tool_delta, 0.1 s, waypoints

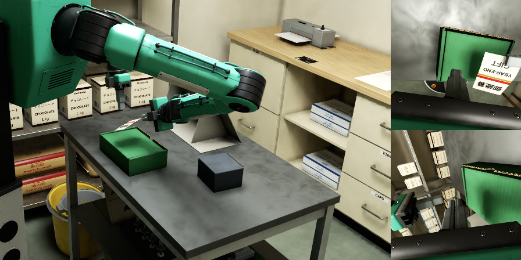R -129 761 1735, -59 45 67, 26 89 -37, 0. L -224 755 1807, 15 97 -21, 55 -26 -80, 0. Base. Camera 1763, 3 42 91, 100 -6 0

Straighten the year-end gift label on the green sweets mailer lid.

R500500500500500500499 L500500500 B500500500
